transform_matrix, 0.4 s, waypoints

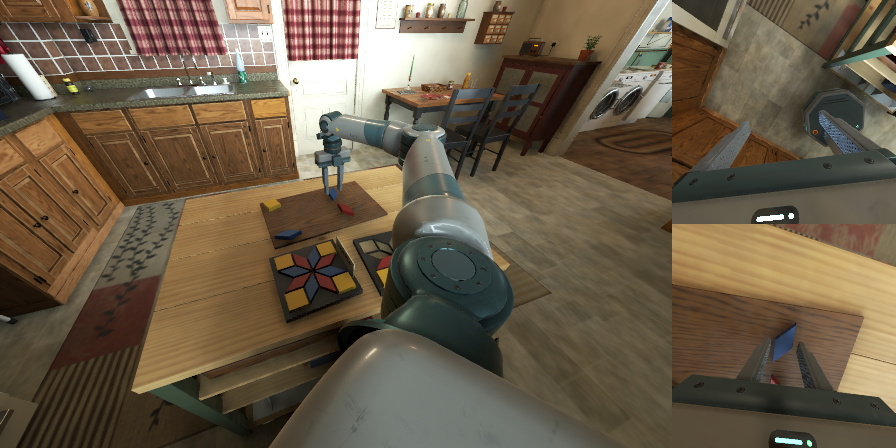R 523 -747 43, -1 0 -100, -55 -84 0, 49. L 377 438 259, 0 0 -100, 0 -100 0, 128. Base. Head -59 41. Camera 97 -73 545, 39 -64 -66, -85 -52 0
right matrix: 0.837 -0.548 -0.008 0.523 -0.548 -0.837 0.001 -0.747 -0.007 0.003 -1.000 0.043; gripper: 0.049
left matrix: 1.000 0.001 -0.002 0.377 0.001 -1.000 0.000 0.438 -0.002 0.000 -1.000 0.259; gripper: 0.128
base: 0.000 0.000 0.000
head: -1.021 0.714

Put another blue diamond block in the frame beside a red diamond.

right matrix: 0.837 -0.548 -0.008 0.523 -0.548 -0.837 0.001 -0.747 -0.007 0.003 -1.000 0.036
left matrix: 1.000 0.001 -0.001 0.377 0.001 -1.000 -0.001 0.438 -0.001 0.001 -1.000 0.259
